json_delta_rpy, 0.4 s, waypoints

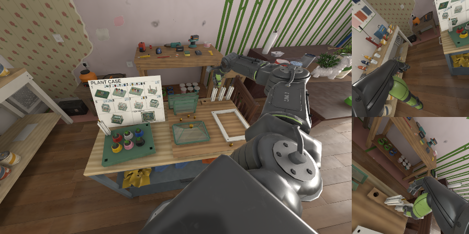R 463 -720 182, -11 -17 -98, 86 -51 -1, 39, tips 15 20 124, 23 74 125, 6 74 125, -10 41 66, -21 39 59. L 278 424 345, 0 0 -100, -100 0 0, 96, tips 15 12 123, 21 -106 124, 4 -106 125, -13 -107 122, -28 -104 102. Base. Head -39 48. Camera 82 -50 625, 53 -42 -74, -63 -78 0

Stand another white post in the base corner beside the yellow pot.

{"right": {"position": {"x": 0.6, "y": 0.3, "z": -54.1}, "rotation": {"roll": 0.0, "pitch": 0.1, "yaw": 0.0}, "thumb": {"thumb_x": 0.1, "thumb_y": -0.2, "thumb_z": 0.0}, "index": {"index_x": -0.1, "index_y": -0.6, "index_z": 0.0}, "middle": {"middle_x": 0.0, "middle_y": 0.1, "middle_z": 0.0}, "ring": {"ring_x": 0.0, "ring_y": 0.1, "ring_z": -0.2}, "little": {"little_x": 0.4, "little_y": -0.4, "little_z": -0.3}}, "left": {"position": {"x": 0.4, "y": -0.3, "z": 0.0}}}
